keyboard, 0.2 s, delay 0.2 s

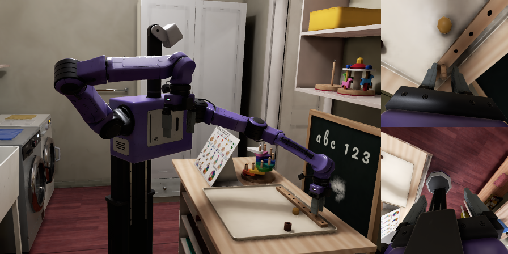R -30 247 1101, 0 100 0, -69 0 -72, 94. L 579 650 1412, 0 100 3, 76 -2 65, 36. Base. Camera 1505, 1 21 98, 100 -3 0

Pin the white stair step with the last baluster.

L> f1 x36
